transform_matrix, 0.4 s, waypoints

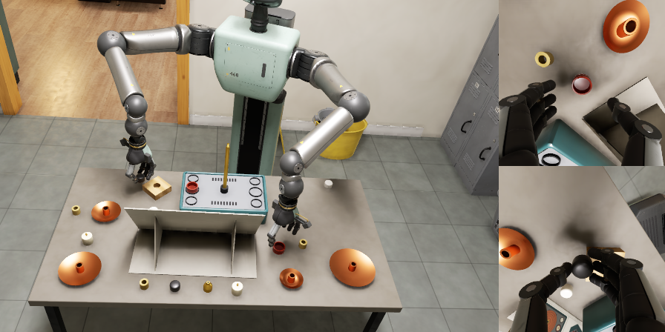R 528 -273 85, 1 0 -100, -95 31 -1, 29, tips 0 -23 145, 23 18 146, 0 23 147, -23 18 146. L 600 301 82, -1 0 -100, 91 -42 0, 80, tips 0 50 145, 23 -48 147, 0 -48 146, -23 -48 147. Base. Camera 1630 401 1245, -74 -17 -65, -30 95 9
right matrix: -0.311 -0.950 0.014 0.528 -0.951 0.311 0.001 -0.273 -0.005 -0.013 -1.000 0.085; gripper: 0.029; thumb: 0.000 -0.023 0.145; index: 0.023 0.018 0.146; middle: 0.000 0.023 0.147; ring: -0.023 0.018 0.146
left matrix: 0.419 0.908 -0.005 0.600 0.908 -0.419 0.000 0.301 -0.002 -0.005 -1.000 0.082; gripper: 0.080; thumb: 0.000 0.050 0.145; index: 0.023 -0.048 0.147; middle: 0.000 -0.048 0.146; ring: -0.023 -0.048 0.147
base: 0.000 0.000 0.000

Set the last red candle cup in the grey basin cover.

right matrix: -0.790 -0.613 -0.001 0.479 -0.613 0.790 -0.003 -0.161 0.003 -0.001 -1.000 0.117; gripper: 0.014; thumb: 0.000 -0.019 0.144; index: 0.023 0.018 0.145; middle: 0.000 0.016 0.145
left matrix: 0.419 0.908 -0.005 0.600 0.908 -0.419 0.000 0.301 -0.002 -0.004 -1.000 0.082
